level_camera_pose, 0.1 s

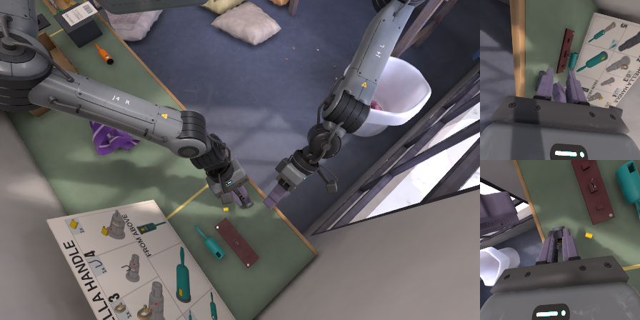R -4 715 153, 38 87 -33, -85 18 -49, 15. L 78 676 138, -53 65 -55, -47 -76 -45, 27. Base. Camera 779, -1 94 35, 100 1 0
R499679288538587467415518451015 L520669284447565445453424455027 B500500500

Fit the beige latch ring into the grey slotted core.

R500681289540585466416519449010 L522670285447566446446425461027
